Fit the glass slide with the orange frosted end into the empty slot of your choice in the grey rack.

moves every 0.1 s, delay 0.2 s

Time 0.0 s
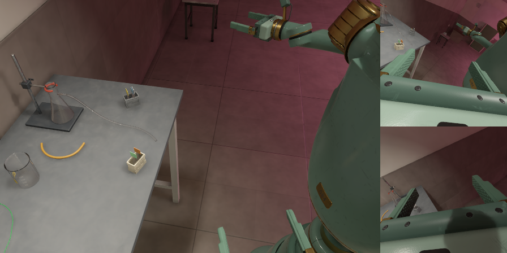C546 R542630510421507561562509578110e651625446 L527625317489513599596475513110e595626228

hold
B502499500
B507495500
B514490500
B520485500
B526482499
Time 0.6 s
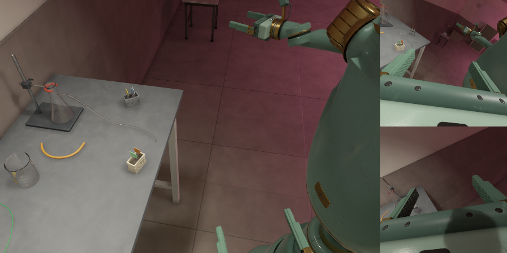C546 R539630511421507561562510578110e647625447 L524624319489512599596475513110e592626229

L499500501 B530479499
B532477500
B534476500
B533476500
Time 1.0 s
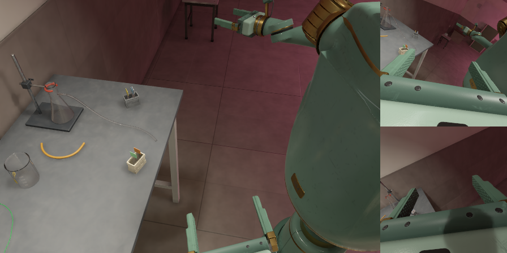C546 R525630518421507561562509578110e633625454 L509625326490512599596475513110e577626236

B531477500
B529479499
B524483499
B518488500
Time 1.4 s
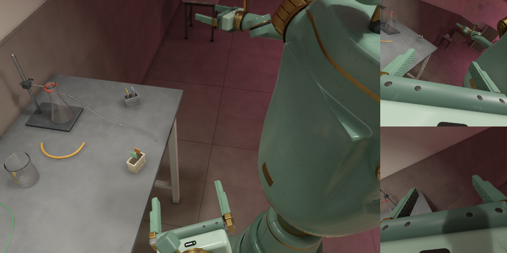C546 R509631526421507561562510578110e618625462 L494625334490513599596475513110e562626244

B511492500
hold
hold
hold
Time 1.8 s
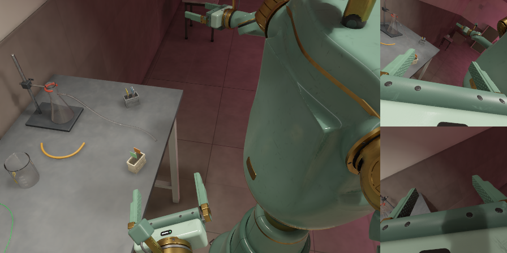C546 R503631529421507561562509578110e612625465 L488625337490513599596475513110e556626247

hold
hold
hold
hold
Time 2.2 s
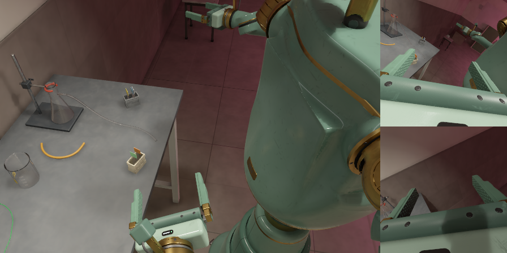C546 R504631529421507561562509578110e612625465 L488625336490513599596475513110e556626247

hold
hold
hold
R499500499
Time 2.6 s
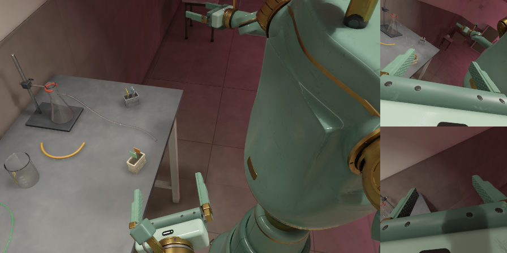C546 R504631529421507561562510578110e612625465 L488625336490513599596475513110e556626246

R493501495500497501500
R482503487499493503500
R471505478499490505500e488512506
R460506467499485507500e483516508
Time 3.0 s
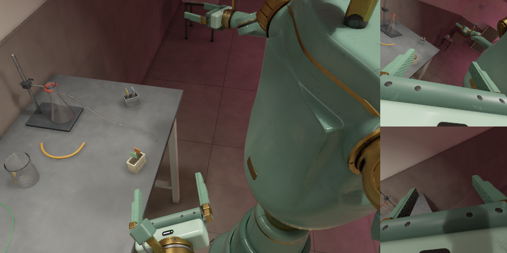C546 R500631526418506557558511581110e611627465 L488625336490513599596475513110e556626246

R451506454498480508500e478519509
R445506441498475508500e473521511
R442505428498471507500
R442506415499467506500
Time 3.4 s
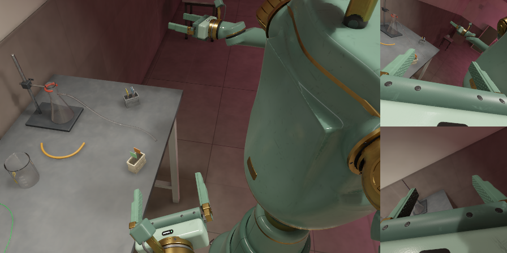C546 R480634507405496532531518593110e601635469 L488625336490513599596475513110e556626246

R448506404501464504500e459519513
R457508396503461501500e455517513
R468514394505459497500e453513514
R480521396508459493500e451509515
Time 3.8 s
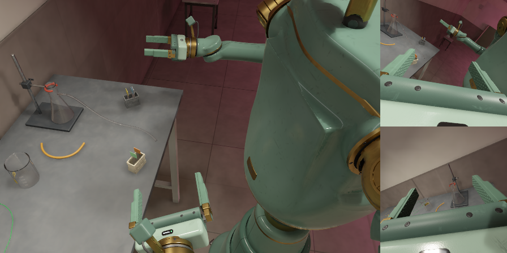C546 R457636466402490481479517596110e583644474 L488625336490513599596475513110e556626246

R492528405513462489500e452503515
R502535418517465486500e452499515
R508541436520470484500e454495514
R511545457523476484500e458492514
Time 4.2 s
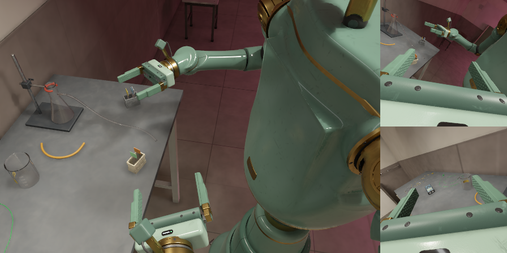C546 R452648424428510431431509572110e562647479 L488625336490513599596475513110e556626246

R511546475525481484500e461489513
R509544491525486485500e465488511
R507539503524491487500e470487509
R504532511522495489500e476488508
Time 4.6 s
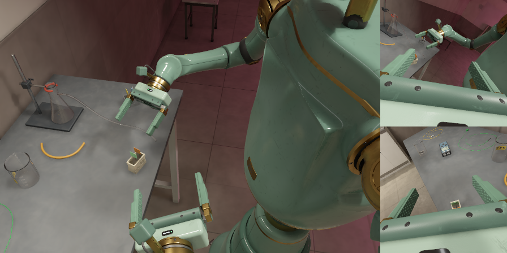C546 R456668411457550425415504552110e545644483 L488625336490513599596475513110e556626246

R502524515519498491500e480489506
R501517515516500494500e485491505
R500510511511500496500
R500505506505500498500
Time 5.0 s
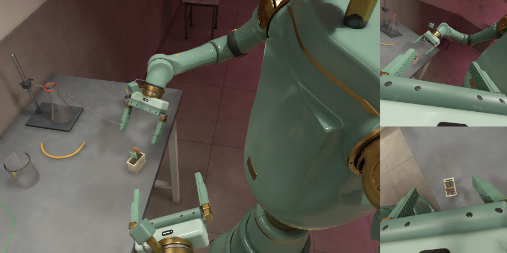C546 R457680416468574441413501549110e537639486 L488625336490513599596475513110e556626246

hold
hold
R501500500
hold
R499502498501500500468
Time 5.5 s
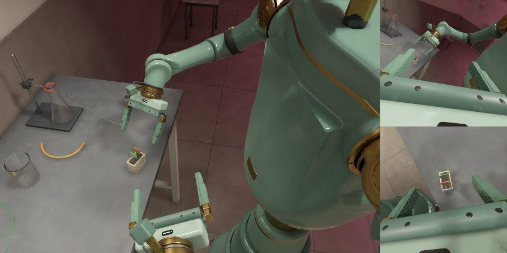C546 R457681417469577445413500549110e536638486 L488625336490513599596475513110e556626246

R497509494
R495516490500500500460
R494518489500500500468
R495518492500501500470
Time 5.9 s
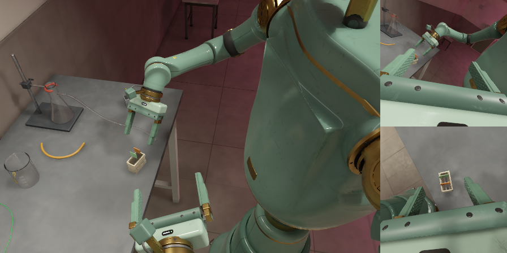C546 R456685415469578445413500549070e534641484 L488625336490513599596475513110e556626246

R497515495
R499511497
hold
hold
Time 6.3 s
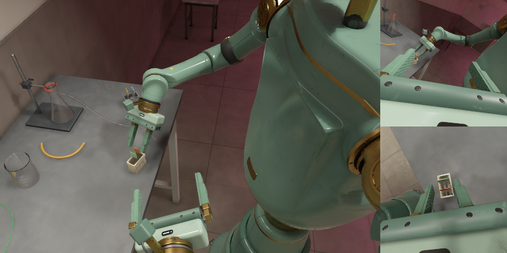C546 R454692412469578446413500550040e533644479 L488625336490513599596475513110e556626246

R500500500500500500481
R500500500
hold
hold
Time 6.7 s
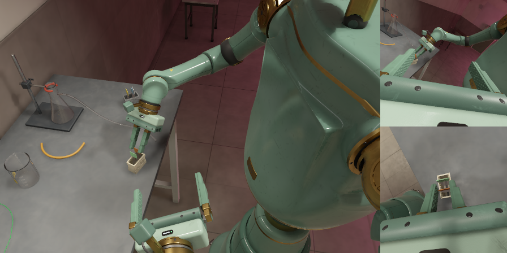C546 R454692412469578446413500550024e533644479 L488625336490513599596475513110e556626246

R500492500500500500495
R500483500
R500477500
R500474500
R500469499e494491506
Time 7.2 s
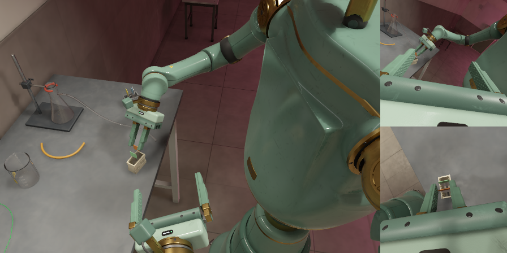C546 R454686412469578446413500550025e532642481 L488625336490513599596475513110e556626246

R499464501500500500500e493490507
R497461508500502500500
R495465517500504500500
R490478532500507500500
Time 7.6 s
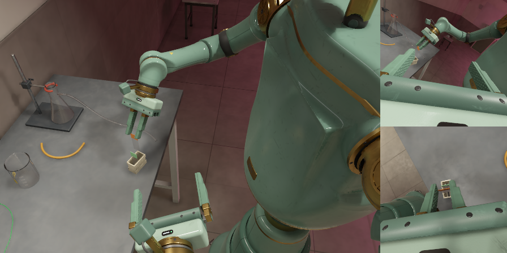C546 R454671414468578446414500551024e530637485 L488625336490512599596475513110e556626247

R487493546500510500500
R485501552500511500500e515491512
R485503553500512500500
R485504553500513500500
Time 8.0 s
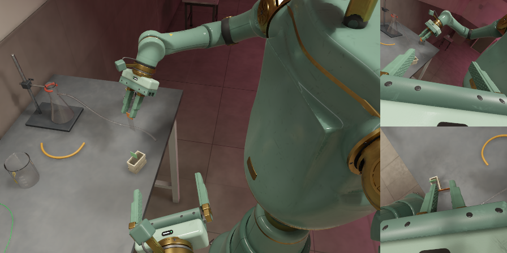C546 R448666431461578451422500562024e533631492 L488625336490513599596475513110e556626246

R485504552501513500500
R485504554501514500500
R485503554501514501500e505498503
R486503553501513501500e502500501
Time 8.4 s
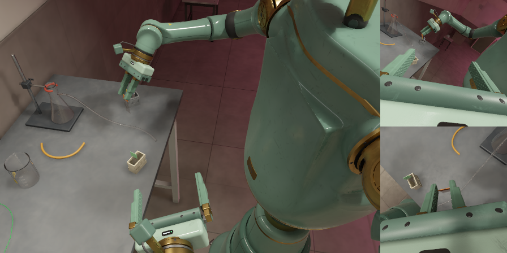C546 R441668455453578459435501576024e537628495 L488625336490513599596475513110e556626247

R486504552501512500500e498498501
R486504551501510500500e494496501
R487503547501509500500e492496500
R491502537501506500500e492497500
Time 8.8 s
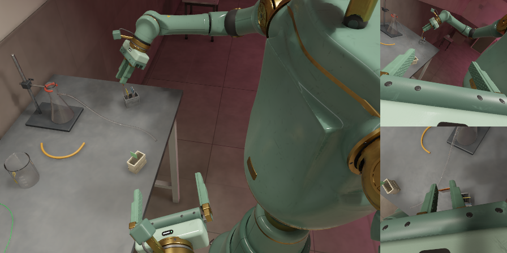C546 R434669478446578468449500586024e537627496 L488625336490513599596475513110e556626246

R494501526500503500500
R497500513
R499500503501501500500
hold
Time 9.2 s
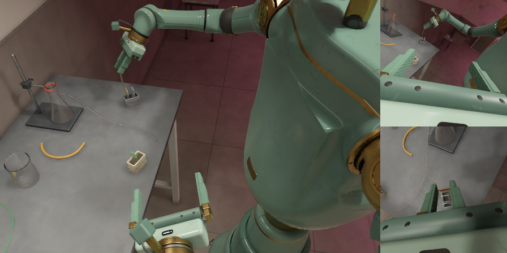C546 R431670490444578471454500589024e534625496 L488625336490513599596475513110e556626246

hold
R508500497
R514501495
R514507496
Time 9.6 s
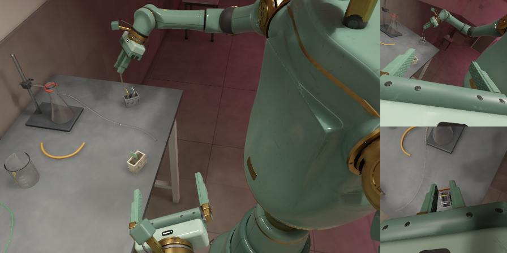C546 R432670489444578473455499589024e535625496 L488625336490513599596475513110e556626246

R510514497
R505516498
R502516499
R501515500
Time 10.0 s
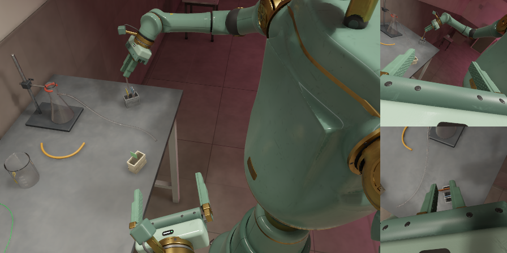C546 R437675488444578472455499589024e539628496 L488625336490513599596475513110e556626246

R500512500
R500507500
hold
hold
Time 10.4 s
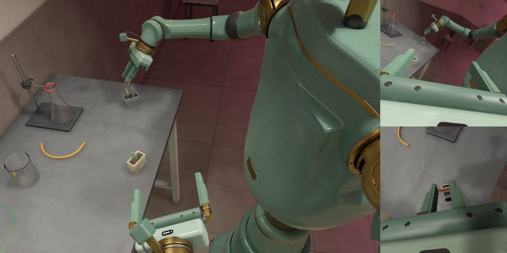C546 R437680488444578472455500589024e539630494 L488625336490513599596475513110e556626246

hold
hold
hold
R501499500
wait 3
R500501500
R500502501
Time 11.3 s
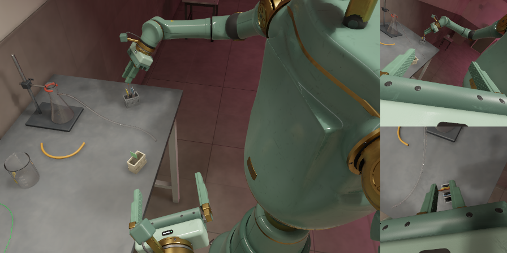C546 R437680488444578472455499589024e539630494 L488625336490513599596475513110e556626246

R501504501
R501505500
R501506500
R500505500
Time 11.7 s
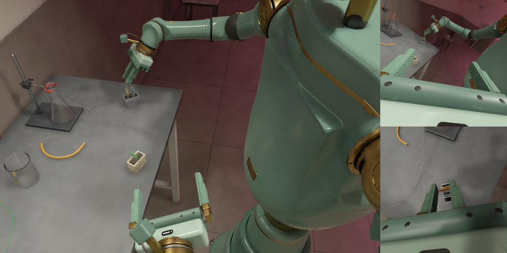C546 R437682488444578472455500589024e539630494 L488625336490513599596475513110e556626246

R500505500
R501506500
R501506500
R501505500
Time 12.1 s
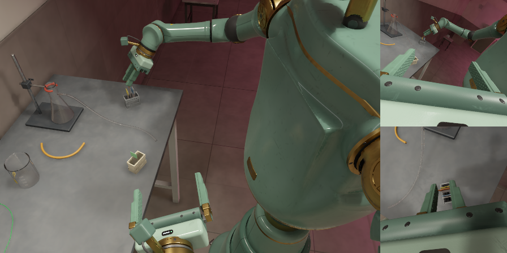C546 R437685488444578472455500589024e539632493 L488625336490513599596475513110e556626246

R500505500
R500505500
R500505500
R501505500
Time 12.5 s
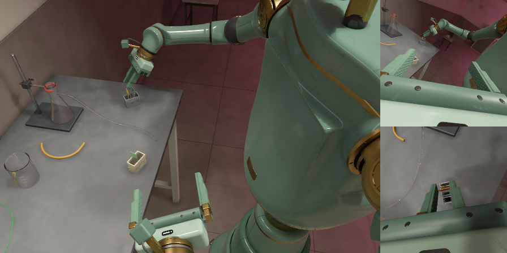C546 R437687488444578472455500589024e538633492 L488625336490513599596475513110e556626246

R501505500
R500505500
R500505500
R500506500
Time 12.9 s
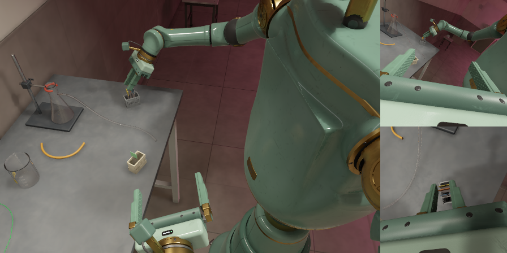C546 R437689488444578472455500589024e538634491 L488625336490513599596475513110e556626246

R501505500e499505495
R501504500
R500504500
R500504500
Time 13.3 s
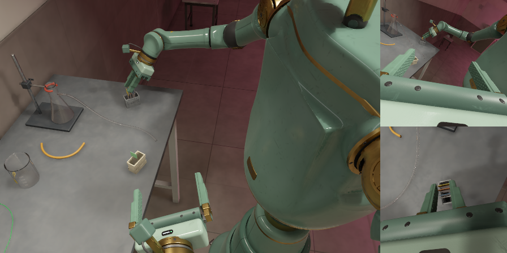C546 R437692488444578472455499589024e538635490 L488625336490513599596475513110e556626247

R500503500
R500500500
hold
hold
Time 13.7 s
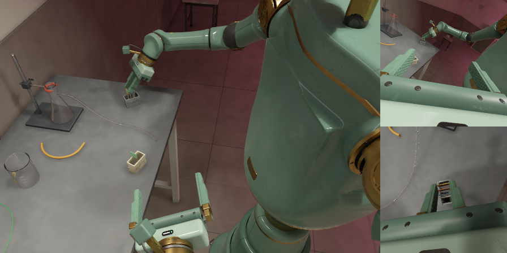C546 R437693488444578473455499589024e537636489 L488625336490513599596475513110e556626247

hold
R501500500
hold
R500500500500500500516
hold
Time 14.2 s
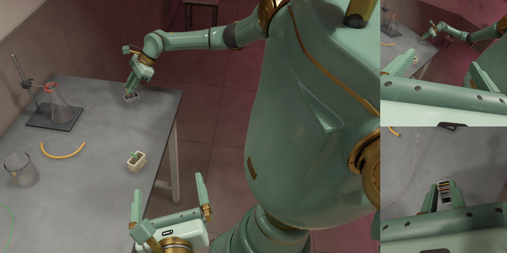C546 R437693488444578473455499589024e538636489 L488625336490513599596475513110e556626247

hold
R501499500
R501497500
R503490501
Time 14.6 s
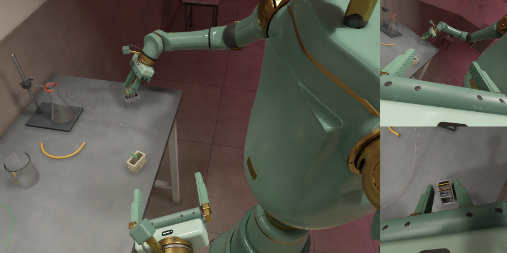C546 R437693488444578472455499589040e538636489 L488625336490513599596475513110e556626247

R507482503500500500510
R515475507
R521470511500500499522
R525467513501500497500
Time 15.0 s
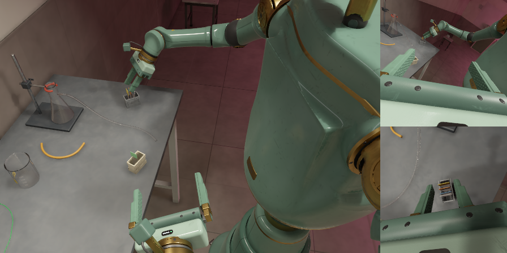C546 R439687489444578473455499589050e542632493 L488625336490513599596475513110e556626247

R526468512501500496510e522479514
R521474509
R515482507
R508491504500499499500
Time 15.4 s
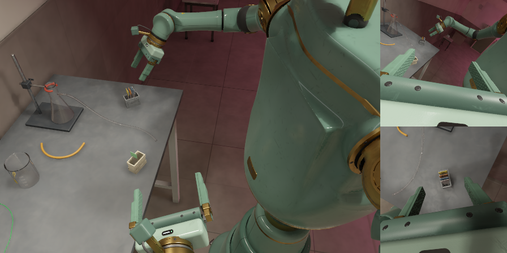C546 R450674494447581474456500590080e552623500 L488625336490512599596475513110e556626247

R502497501
hold
hold
hold
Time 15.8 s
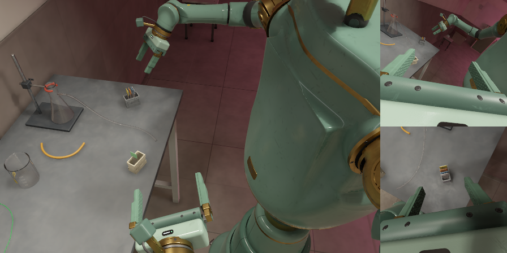C546 R453670496448581474455500589080e553622500 L488625336490513599596475513110e556626247

hold
hold
R501500500
hold
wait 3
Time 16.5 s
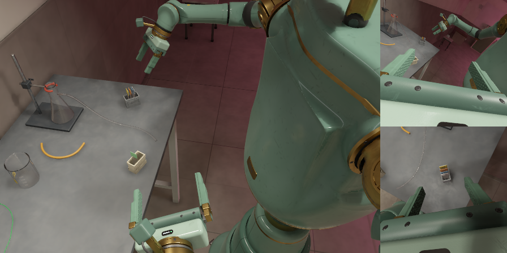C546 R453670496448581474455500589080e553622500 L488625336490513599596475513110e556626247

hold
hold
hold
hold
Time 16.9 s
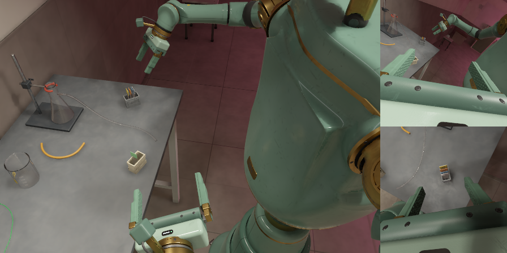C546 R453670496448581474455500589080e553622500 L488625336490513599596475513110e556626247

hold
hold
hold
hold
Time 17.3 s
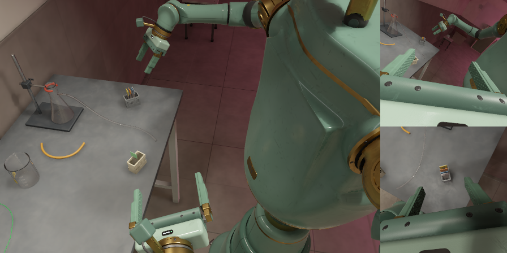C546 R453670496448581474455500589080e553622500 L488625336490513599596475513110e556626247

done
